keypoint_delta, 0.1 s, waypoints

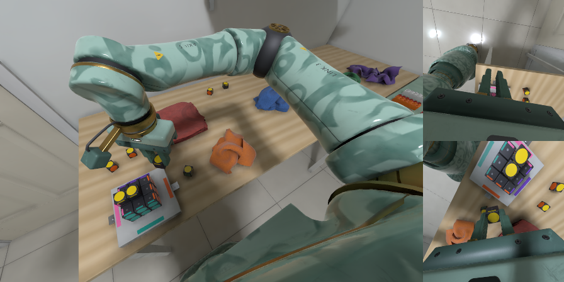R -130 305 181, 0 100 0, -98 0 18, 26. L -387 268 -26, 0 100 -1, -43 1 90, 12. Base. Head -30 52. Camera 451, 0 79 61, 100 0 0

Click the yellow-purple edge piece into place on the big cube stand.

R430500470472501515525501484 L499500499502500502502500502 B500500500 E504500
